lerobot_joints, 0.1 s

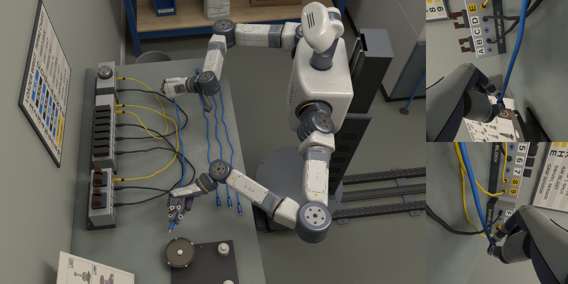R joints 81 15 -82 102 14 -100 22, 626 -46 75, 50 -67 -54, 83 55 8, 0, tips 14 34 126, 17 52 126, 7 44 67, -10 41 59, -21 41 54. L joints 112 87 -115 123 22 -68 20, 528 519 76, 25 80 -54, -97 24 -8, 0, tips 13 -37 124, 16 -57 126, 6 -44 67, -10 -42 60, -22 -41 54. Torso joints 520. Base. Camera 350 1065 1322, 5 -57 -82, -100 -6 -2
{"right_j1.pos": 80.8, "right_j2.pos": 15.4, "right_j3.pos": -82.1, "right_j4.pos": 102.2, "right_j5.pos": 14.1, "right_j6.pos": -100.5, "right_j7.pos": 21.6, "right_grip.pos": 0, "right_thumb_x.pos": 13.9, "right_thumb_y.pos": 33.6, "right_thumb_z.pos": 125.8, "right_index_x.pos": 17.3, "right_index_y.pos": 52.3, "right_index_z.pos": 125.8, "right_middle_x.pos": 6.8, "right_middle_y.pos": 43.8, "right_middle_z.pos": 66.7, "right_ring_x.pos": -10.0, "right_ring_y.pos": 41.4, "right_ring_z.pos": 58.9, "right_little_x.pos": -21.2, "right_little_y.pos": 40.5, "right_little_z.pos": 53.6, "left_j1.pos": 112.1, "left_j2.pos": 87.4, "left_j3.pos": -115.1, "left_j4.pos": 122.8, "left_j5.pos": 22.1, "left_j6.pos": -68.3, "left_j7.pos": 19.5, "left_grip.pos": 0, "left_thumb_x.pos": 12.9, "left_thumb_y.pos": -36.6, "left_thumb_z.pos": 124.3, "left_index_x.pos": 15.9, "left_index_y.pos": -56.6, "left_index_z.pos": 126.0, "left_middle_x.pos": 6.5, "left_middle_y.pos": -43.9, "left_middle_z.pos": 67.1, "left_ring_x.pos": -10.0, "left_ring_y.pos": -41.8, "left_ring_z.pos": 59.6, "left_little_x.pos": -21.6, "left_little_y.pos": -40.8, "left_little_z.pos": 53.9, "t1.pos": 519.9, "forward.pos": 0.0, "left.pos": 0.0, "turn_left.pos": 0.0}

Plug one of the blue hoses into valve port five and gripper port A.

{"right_j1.pos": 80.7, "right_j2.pos": 15.4, "right_j3.pos": -82.2, "right_j4.pos": 101.9, "right_j5.pos": 14.0, "right_j6.pos": -100.1, "right_j7.pos": 21.6, "right_grip.pos": 0, "right_thumb_x.pos": 15.6, "right_thumb_y.pos": 45.9, "right_thumb_z.pos": 122.8, "right_index_x.pos": 17.8, "right_index_y.pos": 44.5, "right_index_z.pos": 123.4, "right_middle_x.pos": 6.7, "right_middle_y.pos": 44.3, "right_middle_z.pos": 66.3, "right_ring_x.pos": -10.2, "right_ring_y.pos": 41.3, "right_ring_z.pos": 58.7, "right_little_x.pos": -21.2, "right_little_y.pos": 40.9, "right_little_z.pos": 53.1, "left_j1.pos": 111.9, "left_j2.pos": 87.1, "left_j3.pos": -115.2, "left_j4.pos": 122.5, "left_j5.pos": 22.1, "left_j6.pos": -68.0, "left_j7.pos": 19.7, "left_grip.pos": 0, "left_thumb_x.pos": 14.2, "left_thumb_y.pos": -42.1, "left_thumb_z.pos": 123.1, "left_index_x.pos": 17.0, "left_index_y.pos": -50.2, "left_index_z.pos": 123.8, "left_middle_x.pos": 6.5, "left_middle_y.pos": -43.9, "left_middle_z.pos": 66.7, "left_ring_x.pos": -10.2, "left_ring_y.pos": -41.8, "left_ring_z.pos": 59.0, "left_little_x.pos": -21.0, "left_little_y.pos": -40.8, "left_little_z.pos": 53.5, "t1.pos": 519.9, "forward.pos": -2.7, "left.pos": -0.6, "turn_left.pos": 0.0}
